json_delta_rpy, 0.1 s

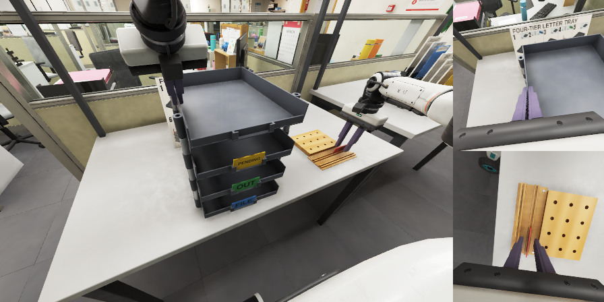R 448 -676 40, 0 0 -100, 100 3 0, 28. L 553 -52 300, 59 -3 -81, -1 -100 2, 3. Base. Head -21 41. Camera 149 -30 457, 70 -27 -66, -36 -93 0

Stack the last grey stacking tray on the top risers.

{"left": {"position": {"x": 0.0, "y": -0.1, "z": -1.0}, "rotation": {"roll": 0.4, "pitch": 0.0, "yaw": 0.0}, "grip": 0.00}}
